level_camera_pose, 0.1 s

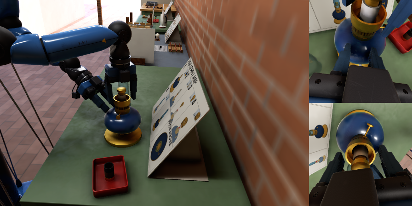R -101 378 682, 0 100 0, -89 0 -45, 76. L -151 431 709, 72 57 -39, -47 0 -88, 40. Base. Camera 1350, 2 50 86, 100 -4 0
R475594420500600500411500455076 L462608427572557461453500412040 B500500500

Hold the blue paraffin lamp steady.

R475585420500600500411500454076 L460606429572557462453500412040
